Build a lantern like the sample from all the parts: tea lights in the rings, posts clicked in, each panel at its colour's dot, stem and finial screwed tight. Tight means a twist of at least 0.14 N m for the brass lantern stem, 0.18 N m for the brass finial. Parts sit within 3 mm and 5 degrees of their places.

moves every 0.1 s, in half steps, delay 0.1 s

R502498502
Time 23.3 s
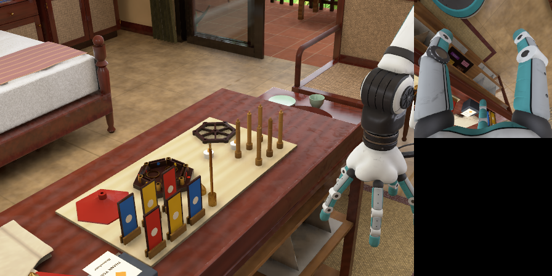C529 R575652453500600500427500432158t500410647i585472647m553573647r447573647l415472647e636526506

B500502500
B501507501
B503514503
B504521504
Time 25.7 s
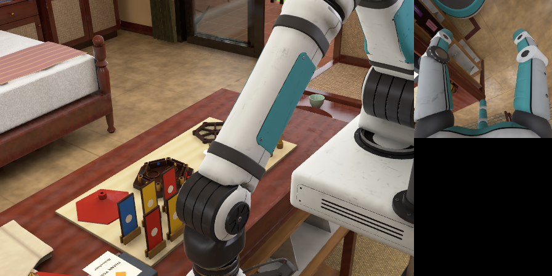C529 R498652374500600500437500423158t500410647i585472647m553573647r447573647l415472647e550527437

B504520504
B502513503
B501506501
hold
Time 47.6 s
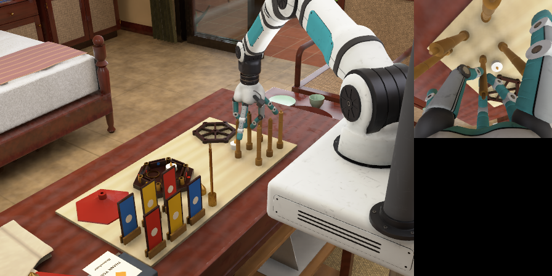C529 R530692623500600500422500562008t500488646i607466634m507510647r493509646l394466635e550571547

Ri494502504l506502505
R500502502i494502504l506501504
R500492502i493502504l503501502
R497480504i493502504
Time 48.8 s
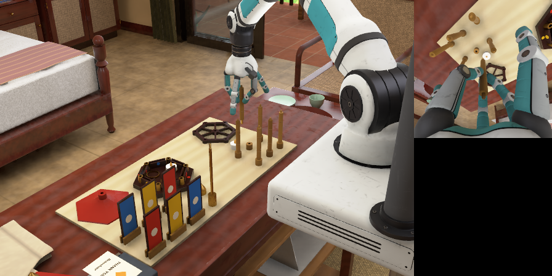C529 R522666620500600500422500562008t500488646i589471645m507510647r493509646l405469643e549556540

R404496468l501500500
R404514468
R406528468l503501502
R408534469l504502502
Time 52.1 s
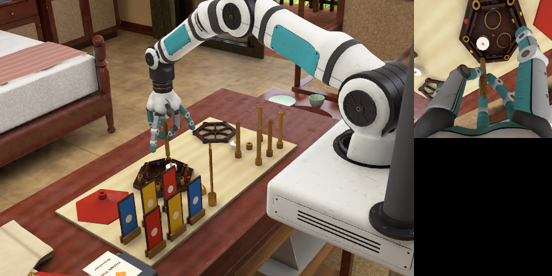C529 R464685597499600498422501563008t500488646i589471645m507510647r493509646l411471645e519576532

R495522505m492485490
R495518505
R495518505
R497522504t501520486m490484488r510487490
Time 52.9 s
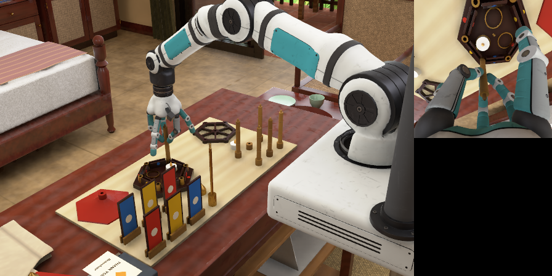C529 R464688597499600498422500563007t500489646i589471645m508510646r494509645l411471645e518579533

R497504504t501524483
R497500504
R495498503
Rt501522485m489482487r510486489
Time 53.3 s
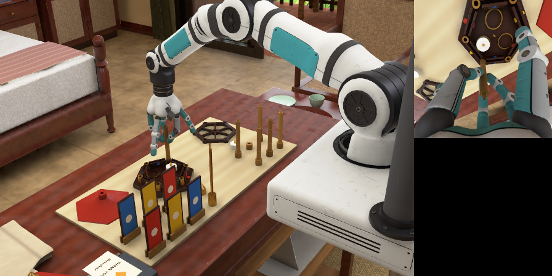C529 R464688597499600498422501562007t500488646i589471645m508510646r493509646l411471645e518578533

R495500505t501523484m488481486r511485488
Rt501524483m488480485r512484487
Rt501519488m490485489r509488491
Rt500507496m497495497r503496497
Rt500499500m500501500r500501500
Rr500501500
Rt500500499m500501499r500501499
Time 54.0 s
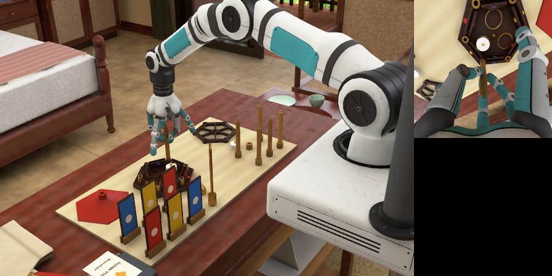C529 R464687597499600498422500562011t500486647i589471645m508511647r493511646l411471645e518578533

Rt500500499m501501499r499501499
Rt500498499m502502500r498502500
Rt500497499m502503500r498503500
Rt500497499r498502500
Rt500498500i507498496m501502500r499501500l493498496
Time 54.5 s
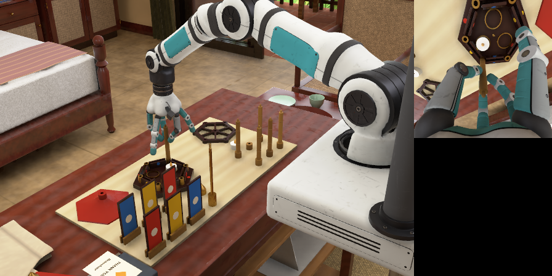C529 R464687597499600498422500562016t500484646i589471645m510513646r491512646l411471645e518577533

Ri513496492r499501501l487496492
Ri516495490r499501501l487496492
R497502506t500500501i513496491r499501501l487496491
R497492506i511497492l489497492
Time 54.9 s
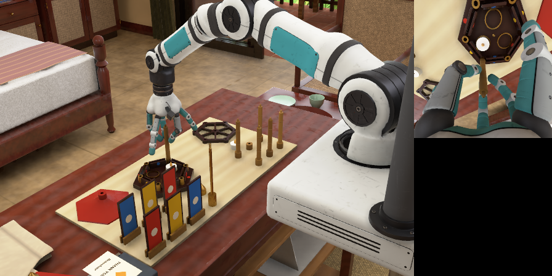C529 R464687597499600498422500563020t500482646i600468639m511515646r490514646l401467640e518578533

R497480504t500498500i508497493m501502500r498503500l491497493
R495470503t500494500m503505500r496505500l494498495
R497462506t500491500i503499497m505507500r494508500l496499497
R501446508498504500500t500490500m506508500r494508500
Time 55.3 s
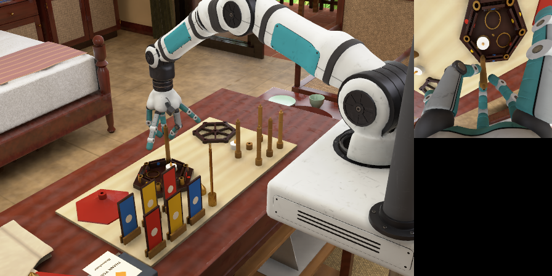C529 R464681597499600498422500563027t500478646i611464630m512517646r487517646l389464631e519573532

R510434512498510500500
R527448519498520500500
R542472528498530500500
R547488533496534499500
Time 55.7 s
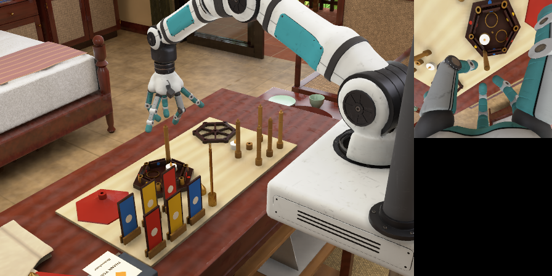C529 R469669599498600497430501571043t500470646i612464629m517524646r483524646l388464630e524565532

R549496533496536499500l498499498
R549502531498536498500
R549506531498534498500
R551510532496534497500l500500499
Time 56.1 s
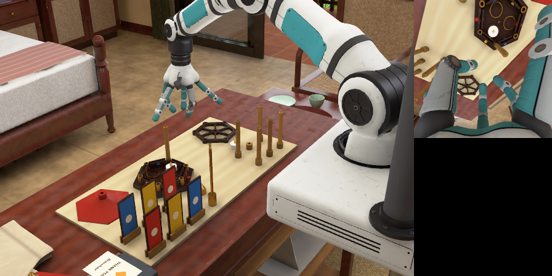C529 R479668605498600496448502586044t500470646i612464629m517524646r482524646l388464630e528564534

R551512532496536499500
R549516533496536499500
R549518533496534497500
R549522531498534498500l500500501
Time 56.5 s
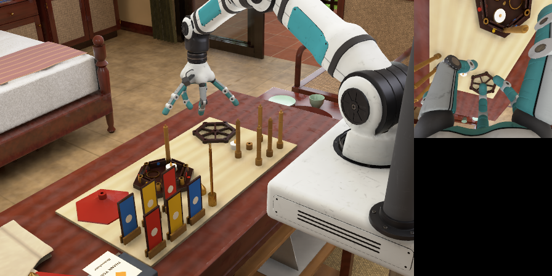C529 R490669611497600494473505596044t500470646i612464629m517524646r482524646l388464629e534564538

R549522531498536498500
R549528531496536497500l500500501
R549532533496534497500
R549538533498534498500
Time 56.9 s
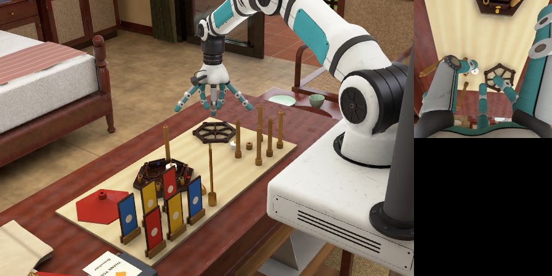C529 R503675618497600492504508600044t500470646i612464629m517524646r482524646l387463629e540570543

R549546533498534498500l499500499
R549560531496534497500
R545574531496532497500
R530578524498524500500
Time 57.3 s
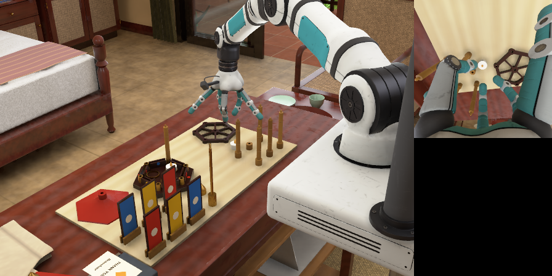C529 R514684623496600491526510596044t500470646i612464629m517524646r482524646l389464631e544576547

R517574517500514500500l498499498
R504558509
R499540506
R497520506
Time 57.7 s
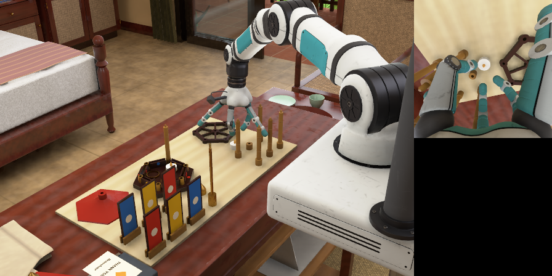C529 R519699626496599490538511592044t500470646i612464629m517524646r482524646l387463629e546590550

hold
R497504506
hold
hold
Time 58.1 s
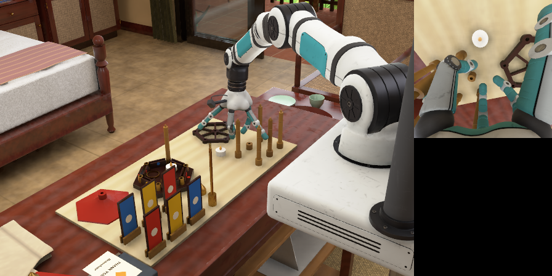C529 R519700626496599491538510592044t500470646i612464629m517524646r482524646l387463629e546590550

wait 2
R497490506
R497474506
R495450503500502498500
R492432499500504498500
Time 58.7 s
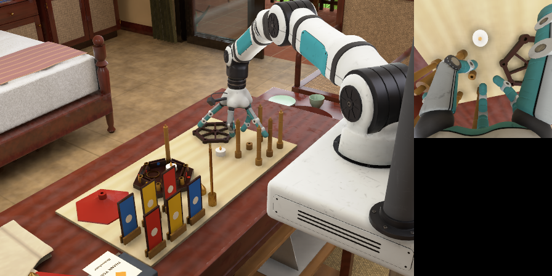C529 R519696626496599491538510592044t500470646i612464629m517524646r482524646l387463629e546585550

R483416495505508497500
R476420487507514493500
R464456477512522490500
R457504470514528490500
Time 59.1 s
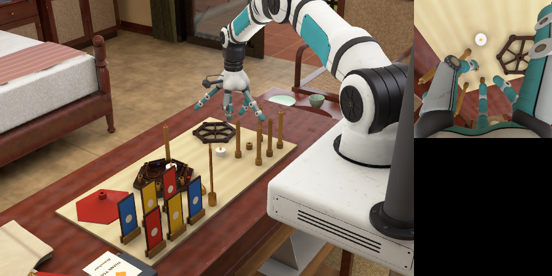C529 R516680624498600495544506590044t500470646i612464629m517524646r482524646l387463629e545572546

R457550470514526490500
R462578475514522492500
R471586482509518494500
R481576490507512497500
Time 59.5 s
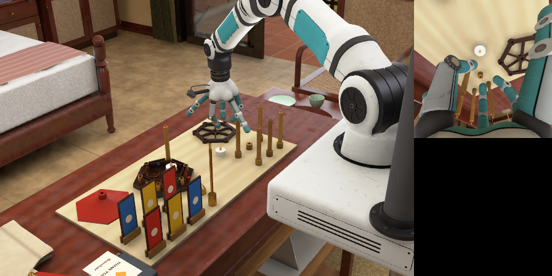C529 R507690617505600506562492578044t500470646i612464629m517524646r482524646l387463629e536571542

R488558498
R494538501
R497520504
hold
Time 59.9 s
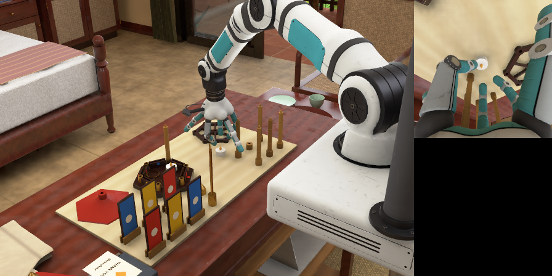C529 R505700615506599508564490576044t500470646i612464629m517524646r482524646l387463629e534576543

hold
R497504504500500498500
hold
hold
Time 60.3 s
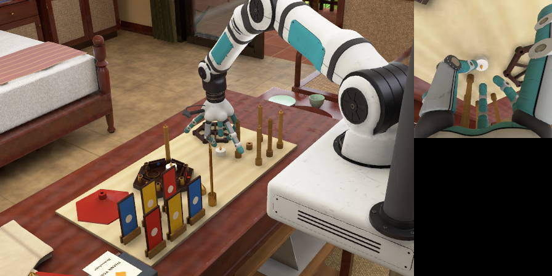C529 R506700616507599508564489576044t500470646i612464629m517524646r482524646l387463629e534576543

hold
R497514504
R498524502
R500538502
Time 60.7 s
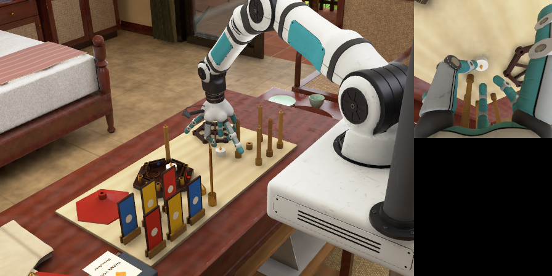C529 R506702616507599508564489576044t500470646i612464629m517524646r482524646l387463629e534578543

R499544504
R500538502
R497526504
R497516504
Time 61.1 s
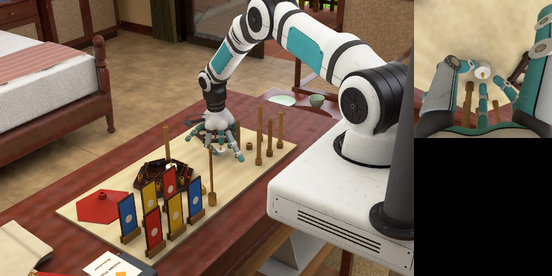C529 R506709615507599508564489576044t500470646i612464629m517524646r482524646l387463629e534583544

hold
hold
Rt500501500m499499500r501499500
Rt500505500m498496500r503497500
hold
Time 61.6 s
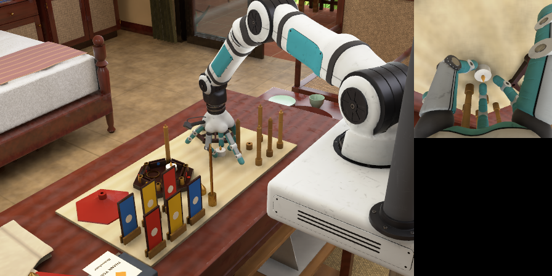C529 R506710615507599508564489576043t500470646i612464629m517524646r483524646l387463629e534584544

Rt500505500m497496500r502497500
Rt500505500m497497500r502496500
Rt500505500m497497500r502496500
Rt500502500m499498500r503496500
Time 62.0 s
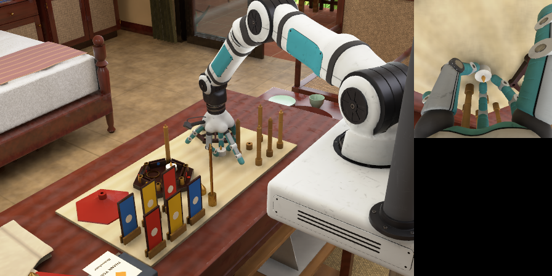C529 R506710615507599508564489576032t500477647i612464629m514520647r486519647l387463629e534584544

Rm500499500r501500500
Rt500510495i498500502m495492496r505494496l502501502
Rt500520489i496501504m489486491r509487491l505502504
Rt500525484i494502505m486481486r513482487l507502506
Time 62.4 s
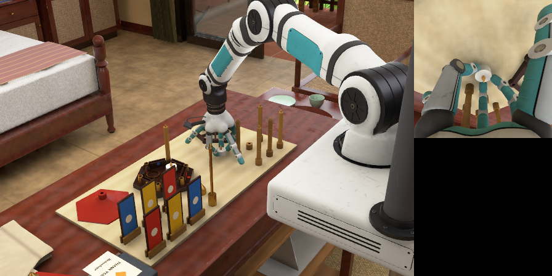C529 R506710615507599508564489576029t500478646i612464630m514519647r487519646l388464630e534584544

Ri494502505m486481487r512483488l506502505
Ri494502505r512483489l506502505
Rt500523486i494502505l506502505
Ri494502504l506502504
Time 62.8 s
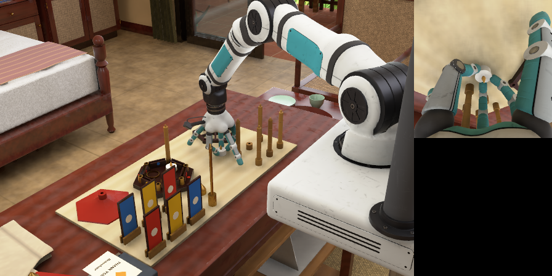C529 R506710615507599508564489576028t500479646i605466636m513519646r487518645l395466636e534584544

R497502504i494502504l506502504
R497492504i494502504l505502503
R497476504i493502504l506502504
R497454504
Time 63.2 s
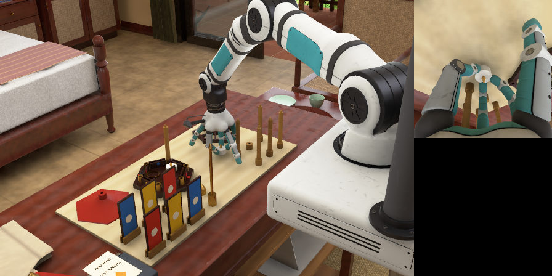C529 R506708615507599508564489576028t500479646i598468641m513519646r487518645l402468641e534583544

R496436501
R492418497i496501502
R485406491498502502500
R473404479i496501502
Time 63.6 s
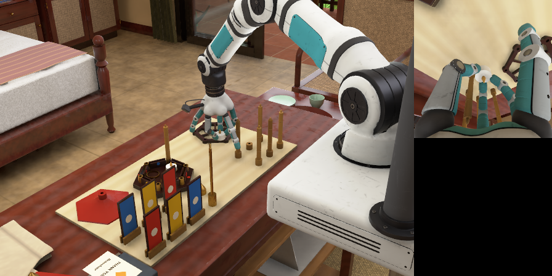C529 R505692615507599508565489576028t500479646i592470644m513519646r487518645l406470644e535572541

R462412464496500501500
R448424452495500503500
R439438444493500503500
R431460434493500503500
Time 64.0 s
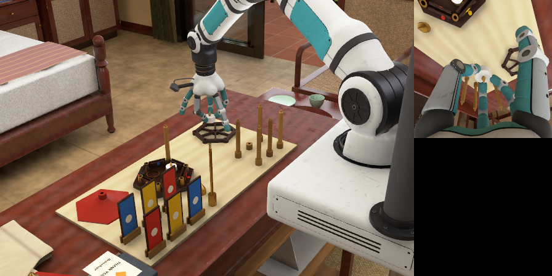C529 R496673605504600506565493576028t500479646i589471645m513519646r487518645l406470644e534556533

R426482429493502505500
R426510429493502505500
R429536432493500505500
R436560439493500505500
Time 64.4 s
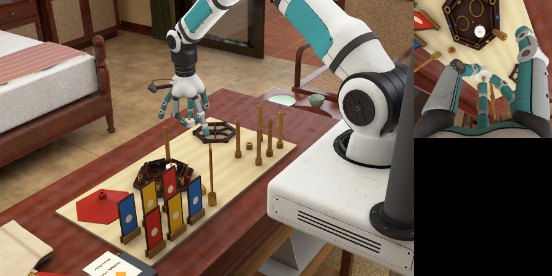C529 R481671589501600502566498575028t500479646i589471645m513519646r487518645l406470644e528551526

R443576447495502505500
R451586454495502505500
R458592462
R467588471498500502500
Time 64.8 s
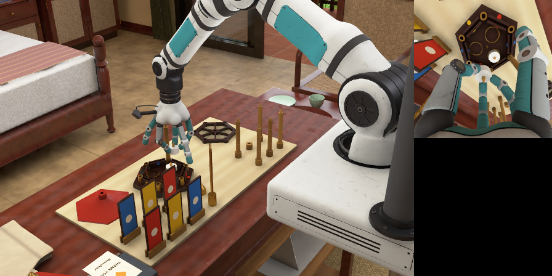C529 R468690576498600498567503575028t500479646i589471645m513519646r487518645l406470644e518562525

R474580477498500502500
R480560486
R489540494500500502500
R494520499
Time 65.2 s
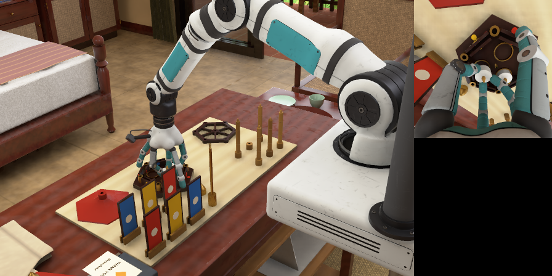C529 R464702572498600497567504574028t500479646i589471645m513519646r487518645l406470644e514569525

R496508501
hold
hold
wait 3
R498506500499500504500
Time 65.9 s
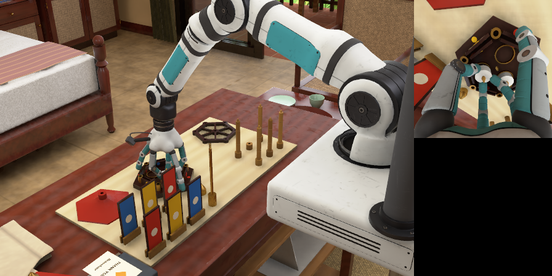C529 R464703572497600497567504575028t500479646i589471645m513519646r487518645l406470644e514571526

R498506498497500508500
R498506500
R497508504
R497510504
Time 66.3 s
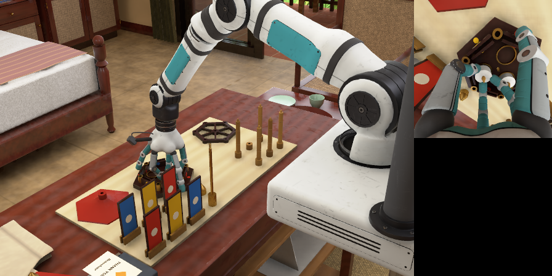C529 R464704571494600496566507574028t500479646i589471645m513519646r487518645l406470644e514570526

R497510504
R499508504
R501508506
R501508506502500500500
